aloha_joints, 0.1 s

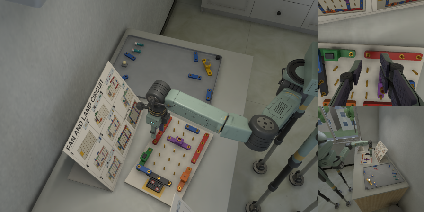R joints -73 107 89 83 74 93 -2, 720 286 101, 1 1 -100, -16 -99 -1, 34. Torso joints 576. Base. Camera 554 939 1227, 14 -56 -82, -96 -28 3
[-1.275, 1.859, 1.548, 1.454, 1.294, 1.621, -0.028, 0.29, 0.576, 0.000, 0.000, 0.000]

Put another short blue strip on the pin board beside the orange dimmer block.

[-1.255, 1.859, 1.527, 1.565, 1.279, 1.617, -0.186, 0.29, 0.577, 0.000, 0.000, 0.000]
